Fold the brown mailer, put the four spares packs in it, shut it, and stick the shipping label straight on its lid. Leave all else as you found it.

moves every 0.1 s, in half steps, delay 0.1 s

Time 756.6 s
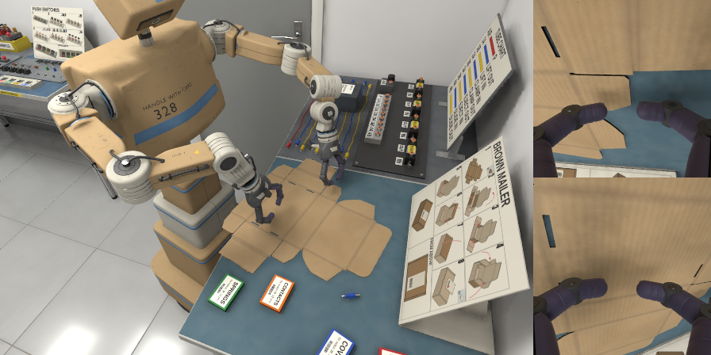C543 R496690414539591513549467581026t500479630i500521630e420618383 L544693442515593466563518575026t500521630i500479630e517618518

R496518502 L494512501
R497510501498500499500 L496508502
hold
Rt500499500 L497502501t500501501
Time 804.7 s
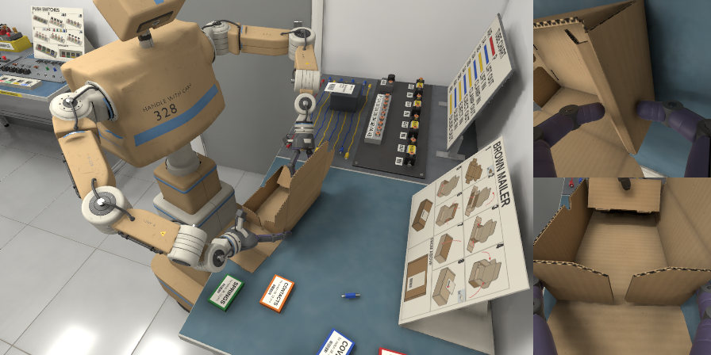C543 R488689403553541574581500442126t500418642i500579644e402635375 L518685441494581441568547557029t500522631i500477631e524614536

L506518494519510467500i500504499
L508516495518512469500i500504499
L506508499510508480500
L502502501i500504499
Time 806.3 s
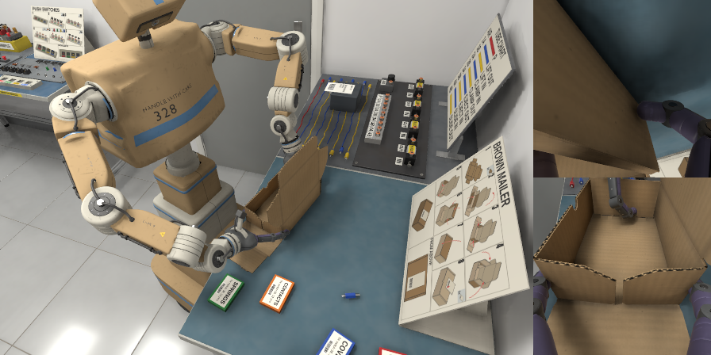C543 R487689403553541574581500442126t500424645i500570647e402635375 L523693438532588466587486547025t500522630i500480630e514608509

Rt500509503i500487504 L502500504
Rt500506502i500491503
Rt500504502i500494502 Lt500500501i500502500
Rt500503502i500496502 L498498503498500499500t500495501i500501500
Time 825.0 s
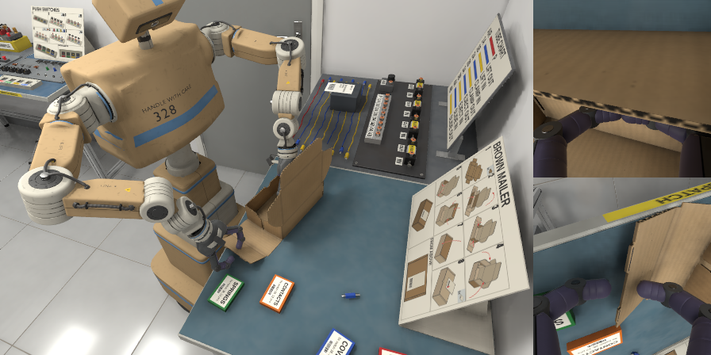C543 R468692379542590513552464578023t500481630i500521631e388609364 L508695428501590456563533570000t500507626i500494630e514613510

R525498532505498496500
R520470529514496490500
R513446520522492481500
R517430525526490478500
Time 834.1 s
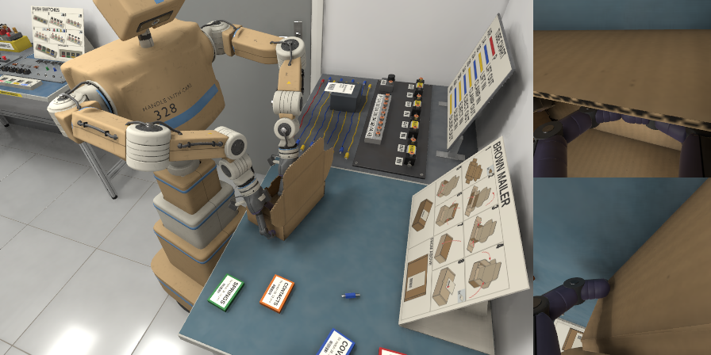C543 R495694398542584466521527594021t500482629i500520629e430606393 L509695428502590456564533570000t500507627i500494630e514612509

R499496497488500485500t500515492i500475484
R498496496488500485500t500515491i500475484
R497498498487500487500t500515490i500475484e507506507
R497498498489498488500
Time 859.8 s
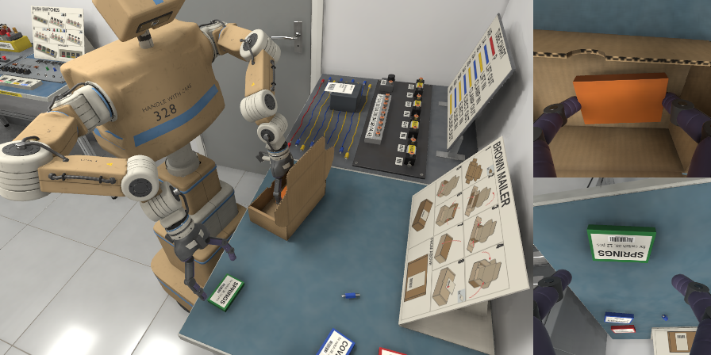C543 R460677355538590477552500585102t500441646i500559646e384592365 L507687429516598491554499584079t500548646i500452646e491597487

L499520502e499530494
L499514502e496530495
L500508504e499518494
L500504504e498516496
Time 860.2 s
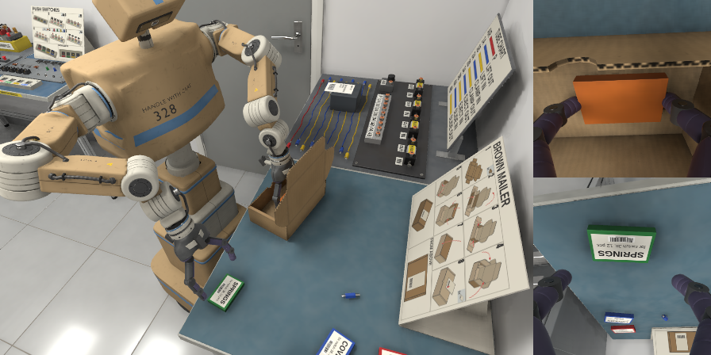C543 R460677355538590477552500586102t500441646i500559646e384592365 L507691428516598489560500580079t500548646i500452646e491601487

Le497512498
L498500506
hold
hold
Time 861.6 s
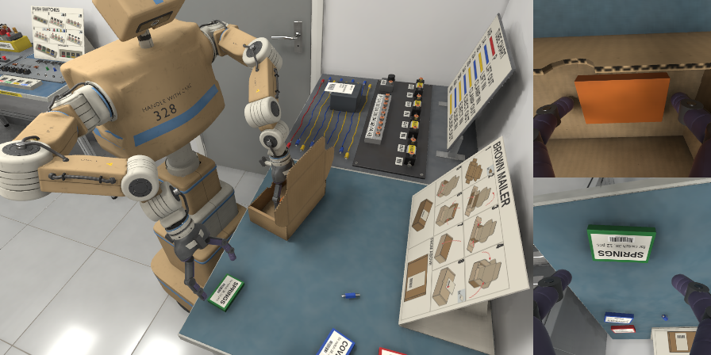C543 R460677356538590477552500585102t500441646i500559646e384592365 L508692428515598488560500580100t500558646i500442646e492602487

hold
Li500498500
L498492506i500501500
L498458511t500492501i500511502
L502420515498500496500t500484500i500525501
L506402528496500495500t500476499i500536498
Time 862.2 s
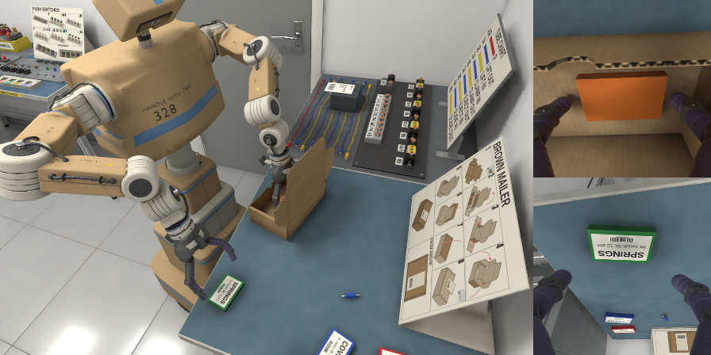C543 R460677355538590477552500585102t500441646i500559646e384592365 L507688428516598489560500580097t500555646i500442647e493600488

L509406539498500496500t500508499i500493498
L518418554497500498500i500481499e537438557
L525434568494502498500e551446577
L533448582490502501500
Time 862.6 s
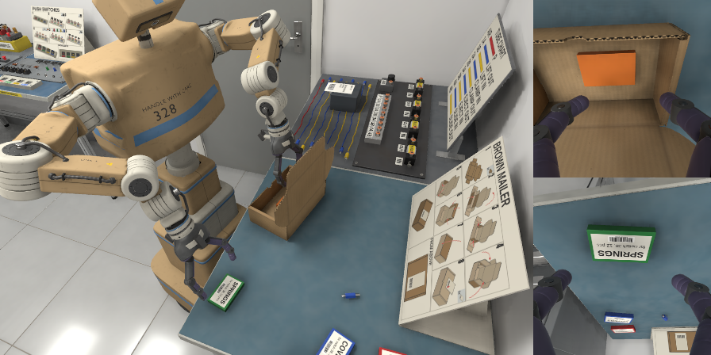C543 R460677355538590477552500586102t500441646i500559646e384592365 L510669435519597485560501580083t500551646i500452647e500585498

L537458592489502502500
L537464592491502504500
L538466590492502502500
L538466590492502502500
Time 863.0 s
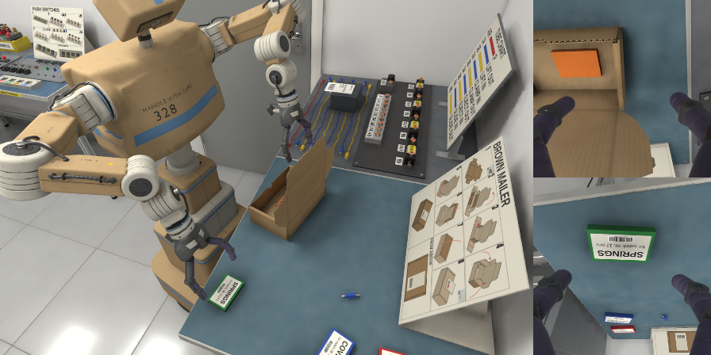C543 R460677356538590477552500586102t500441646i500559646e384592365 L518660453518596477561508579096t500557646i500444647e513579521

L535468584491502504500e521494605
L521480553
hold
L498498503
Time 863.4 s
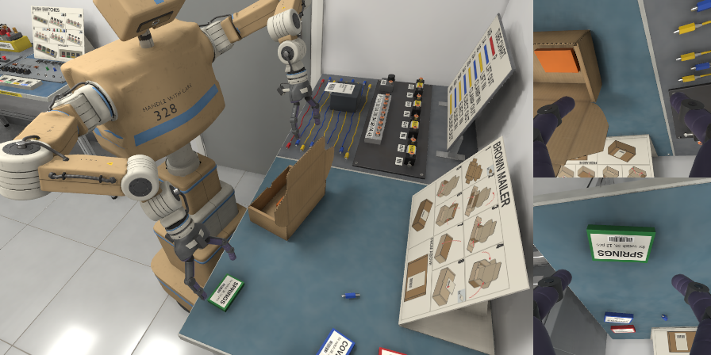C543 R460677356538590477552500586102t500441646i500559646e384592365 L524654469517594470562513577097t500557646i500444647e518577542

L497498501
hold
hold
R508532495
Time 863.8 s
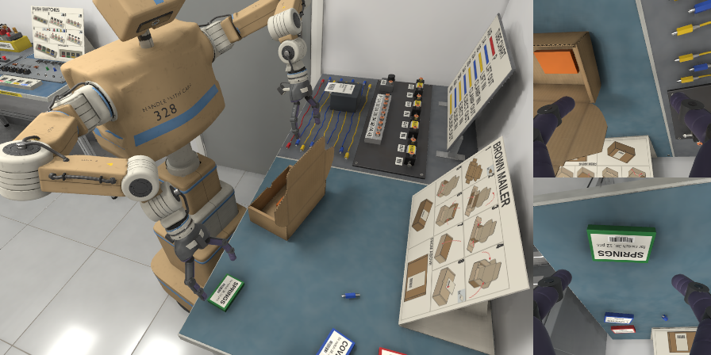C543 R460677356538590477552500586102t500441646i500559646e384592365 L524654469516594471562513577097t500557646i500444647e518577542

R515564491
R511566493e528536501
R504548498e522524502
R499532502
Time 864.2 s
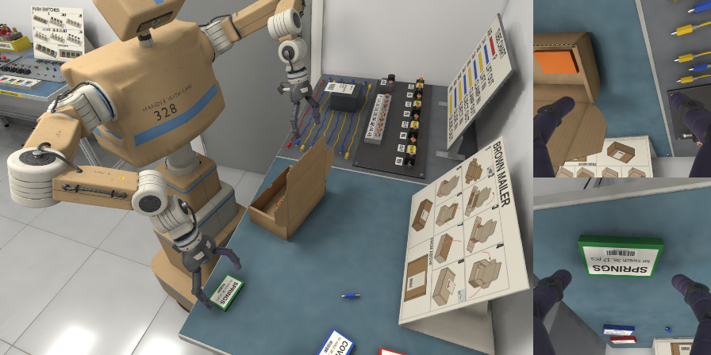C543 R462688354537590478552500585102t500441646i500559646e388598365 L525654469516594471562513577097t500557646i500444647e518577542

R498520503
hold
R499500502
hold
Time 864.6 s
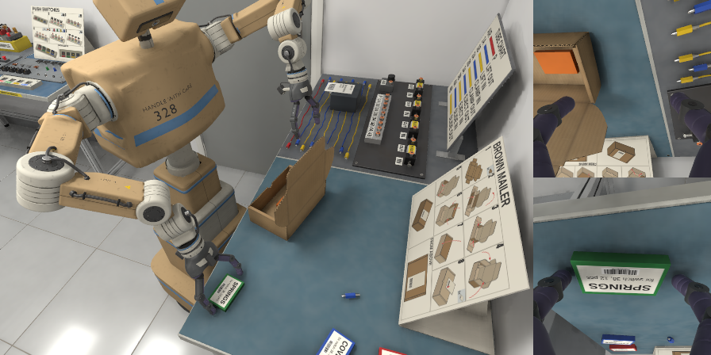C543 R462693354538590477552500586102t500441646i500559646e389600365 L524654469517594471562513577097t500557646i500444647e518577542

hold
Rt500507500i500494500
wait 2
Rt500503500i500493500
hold
Rt500498500i500493501
Ri500493501
Ri500493501
hold
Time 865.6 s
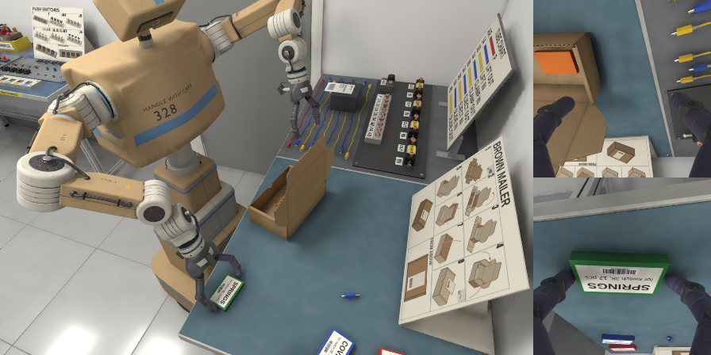C543 R462693354538590478552500586092t500444646i500552646e389600365 L524654469516594471562513577097t500557646i500444647e518577542

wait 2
Ri500494500
Rt500505501i500495501
Rt500511500i500487500
Rt500517500i500478499
Rt500517500i500475498
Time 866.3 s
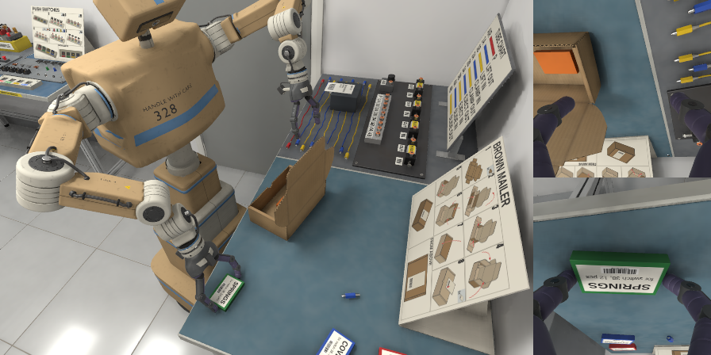C543 R462693354538590478552499586082t500449646i500547646e389600365 L524654469516594471562513577097t500557646i500444647e518577542

Rt500516500i500476498
Rt500516499
Ri500476497
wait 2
R496494502
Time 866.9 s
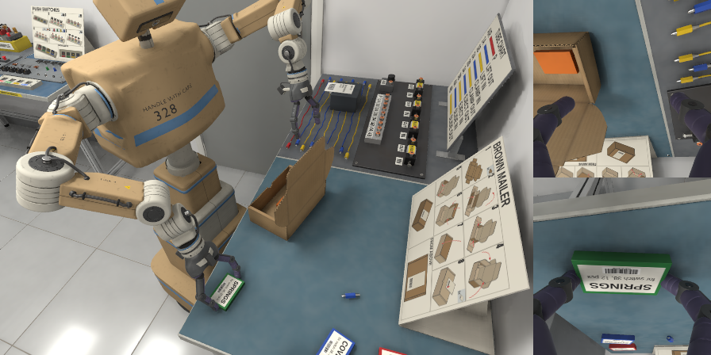C543 R462693354538590478552499586079t500451646i500546646e389600365 L524654469516594471562513577097t500557646i500444647e518577542

R496486502
R499478502
R499478502
R499484502
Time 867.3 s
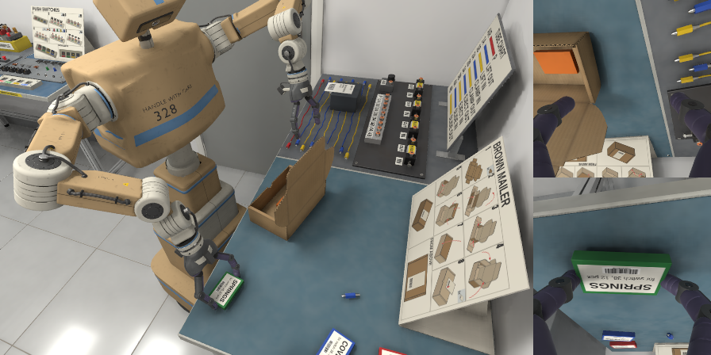C543 R462690354538590477552500585079t500451646i500546646e388599365 L524654469516594471562513577097t500557646i500444647e518577542

hold
hold
hold
hold
Re501512498
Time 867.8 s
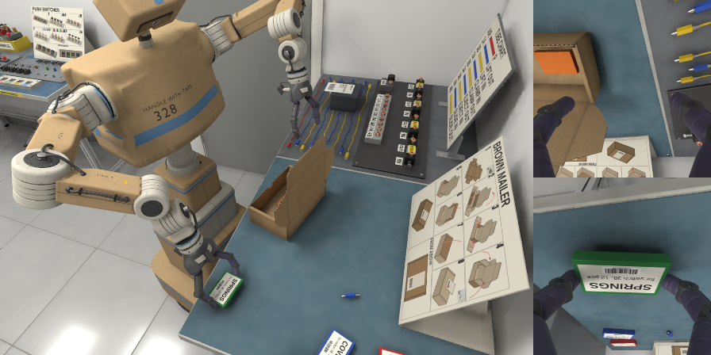C543 R462689354538590477552500585079t500451646i500546646e388598365 L524654469516594471562513577097t500557646i500444647e518577542

Re498522496
R496478502
R497436501
R501402503
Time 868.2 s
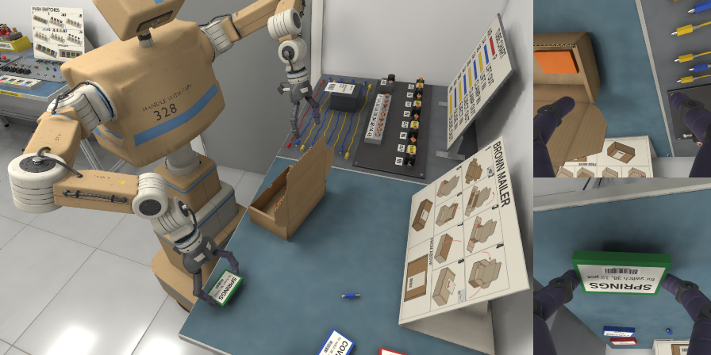C543 R462685354538590477552500586079t500451646i500546646e387600364 L524654469516594471562513577097t500557646i500444647e518577542

R500392507
R508400524
R522420552500502500500
R533446575e556460528
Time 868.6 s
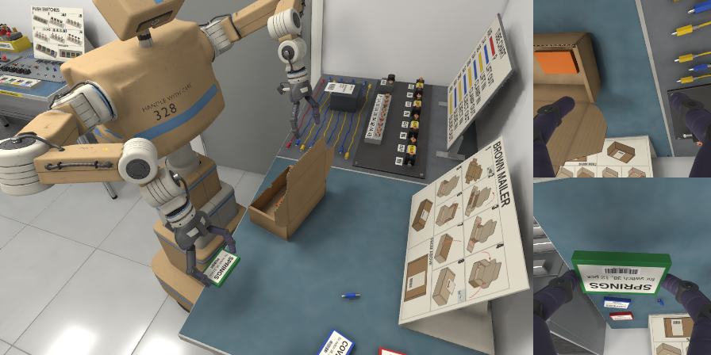C543 R464664357538590477552500585079t500451646i500546646e384590365 L524654469517594471562513577097t500557646i500444647e518577542

R539472588499504502500e568466534
R543484601e579474540
R543492601502504501500e579484543
R544494599e581486551
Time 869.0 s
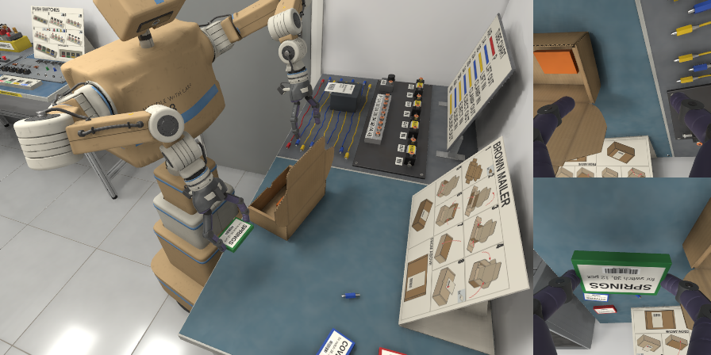C543 R472659377537590476554500584079t500451646i500546646e397582372 L524654469516594471562513577097t500557646i500444647e518577542

R546494595500504500500e581494556
R553494593e582504561
R559500587500502500500e578508568
R562502585501502498500
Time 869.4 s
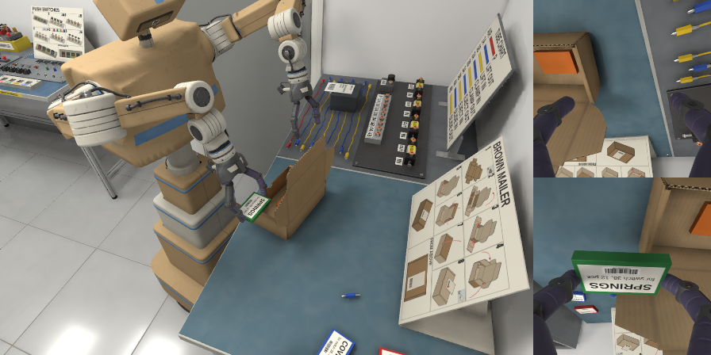C543 R484659397536590475556501583079t500451646i500546646e415580384 L525654469516594471562513577097t500557646i500444647e518577542

R565500581501504498500
R567504581
R566510579500502500500
R558526570499502497500
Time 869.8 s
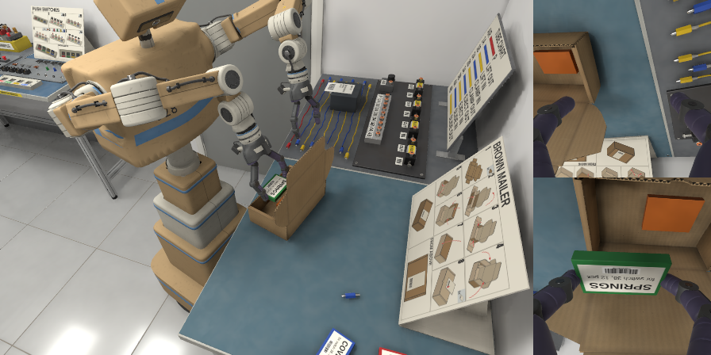C543 R499660415535590475558500581079t500451646i500546646e430583402 L525654469516594471562513577097t500557646i500444647e518577542

R542556550499502497500
R523582527
R508598510
R498588499e512570500
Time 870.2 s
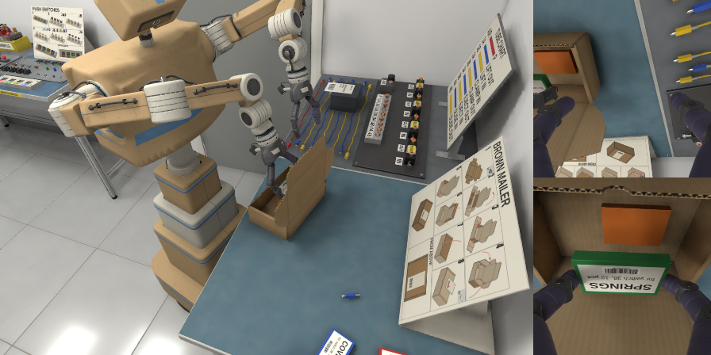C543 R507674425534590474560500580079t500451646i500546646e439593417 L525654469516594471562513577097t500557646i500444647e518577542

R495566497e506560494
R495538497e502542497 Le501502498
R497522498
R496512500
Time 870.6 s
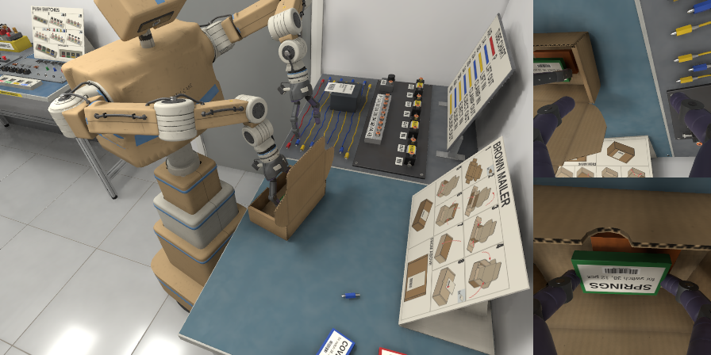C543 R507687425535590474560500580079t500451646i500546646e440604417 L525654469516594471562513577097t500557646i500444647e518577542

R496506500
hold
hold
Rt500509500i500486500
Rt500501500i500499500
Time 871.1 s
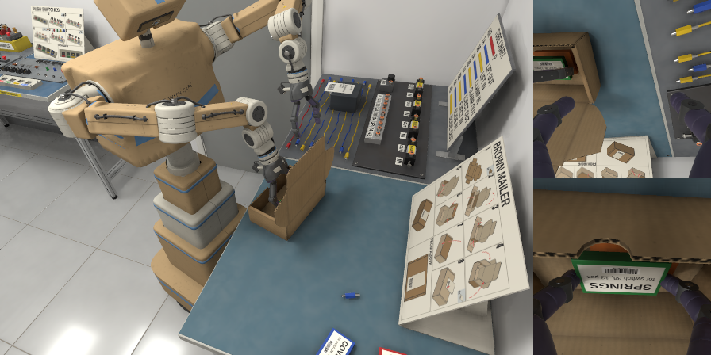C543 R507689425535590474559500580080t500450646i500546646e440606417 L525654469516594471562513577097t500557646i500444647e518577542

Rt500498500i500502500
Rt500496500i500504500
Rt500492500i500510500
Rt500491500i500513500
Rt500495500i500513500
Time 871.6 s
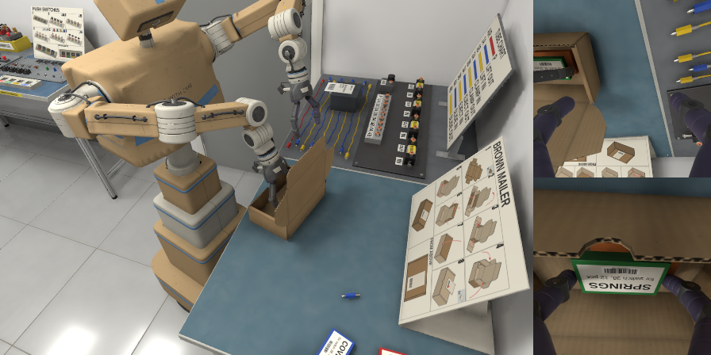C543 R507689424535590474559500580088t500445646i500550646e440606417 L525654469516594471562513577097t500557646i500444647e518577542

R496498500t500499500i500506500
Rt500501500i500499500
hold
R496476500
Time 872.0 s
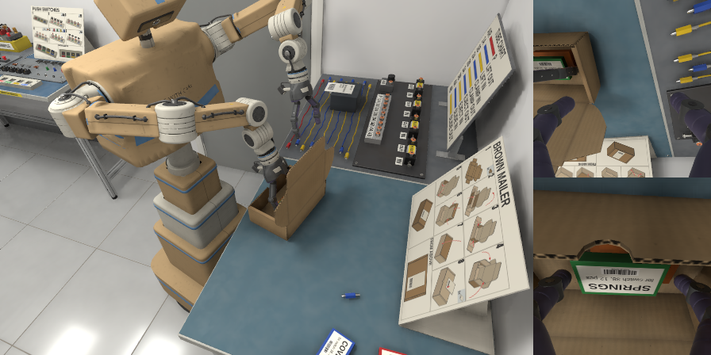C543 R507689425535590474559500580104t500441646i500561647e440606417 L525654469516594471562513577097t500557646i500444647e518577542

R497434498
R488406493
R473404478501500503500e481428474
R455424459502500504500e470422457
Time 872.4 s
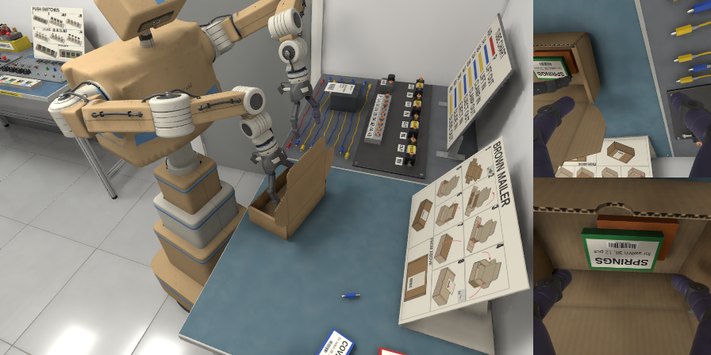C543 R507677424536590474559500581102t500441646i500559646e439599415 L525654469516594471562513577097t500557646i500444647e518577542

R434454439504500505500e457428437
R421480426506500509500e449452423
R416490423506500509500e445476418
R418492424506500509500e440488419
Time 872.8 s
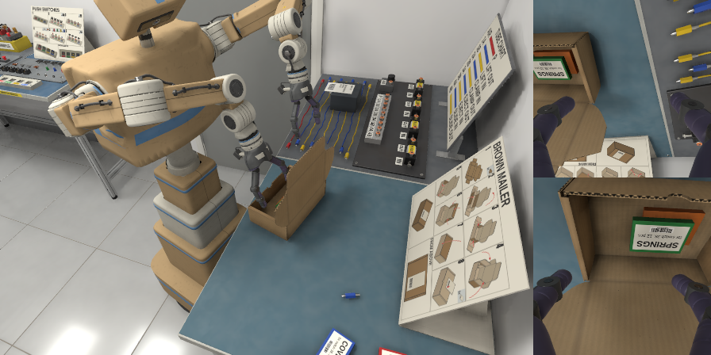C543 R494666412533591476559500581102t500441646i500559646e430584401 L525654469516594471562513577097t500557646i500444647e518577542

R418492424506500509500e436490426
R418490424505500510500e431480437
R418488427505500510500e427478447
R420484428506500509500e423486449
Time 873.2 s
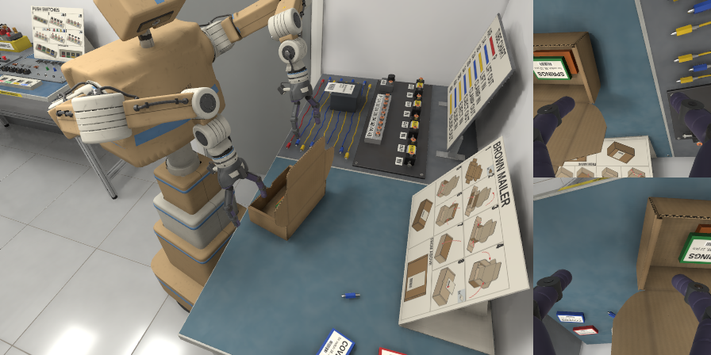C543 R477665396528594480559500581102t500441646i500559646e415580385 L525654469516594471562513577097t500557646i500444647e518577542

R422482429506502509500e421492452
R419478425505502508500
R421478426505500508500
R422480429505500508500
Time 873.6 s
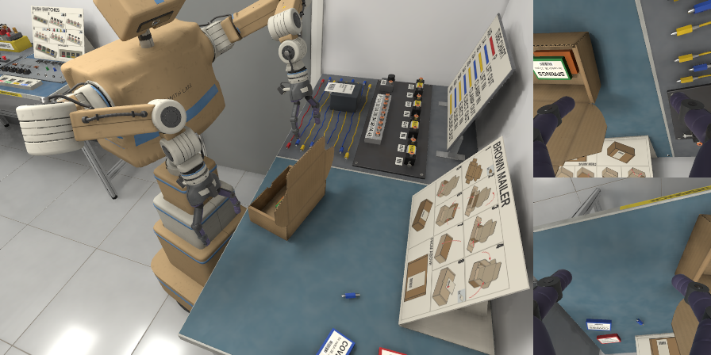C543 R460661380523596484559500581102t500441646i500559646e396577374 L524654469516594471562513577097t500557646i500444647e518577542

R420478428505500508500
R437480443505500508500
R468490472
hold
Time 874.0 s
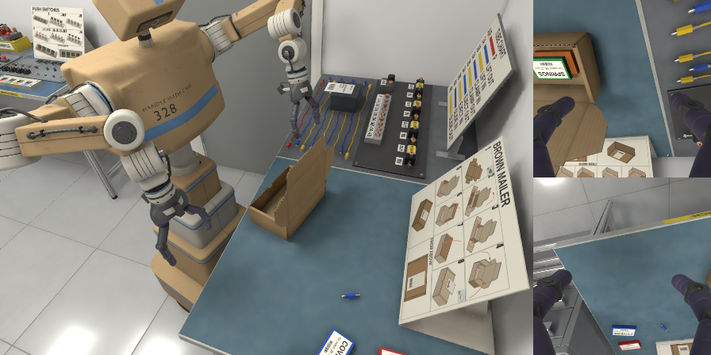C543 R444658365518598488559499581102t500441646i500559646e380579368 L524654469516594471562513577097t500557646i500444647e518577542

hold
hold
B500498503
B500493512
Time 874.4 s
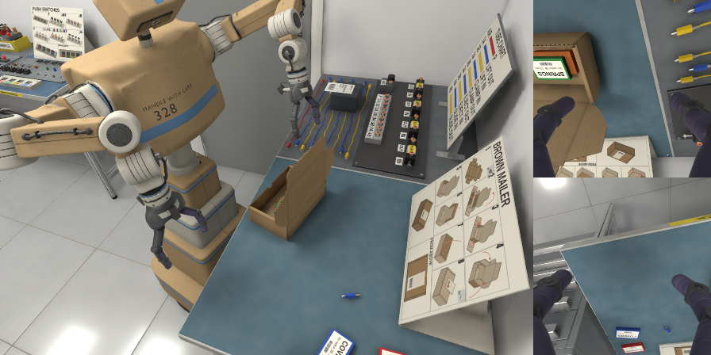C543 R444657364517598488559500581102t500441646i500559646e379579368 L524654469516594471562513577097t500557646i500444647e518577542

B500486526
B501478540
B501471552
B501465563
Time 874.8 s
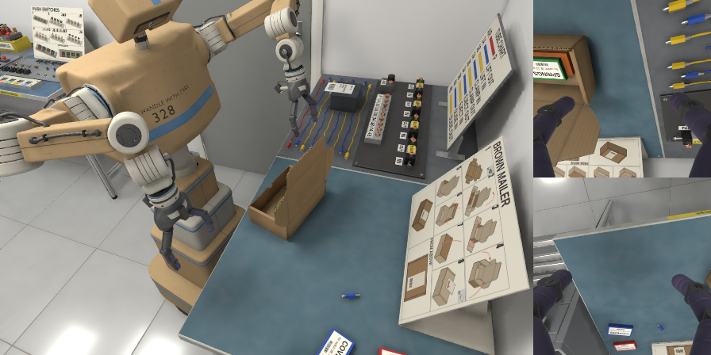C543 R450657363518598489553500585102t500441646i500559646e385579362 L523654473518594472556513582097t500557646i500444647e511577545

B502462568
B502459573
B502460572
B502462569
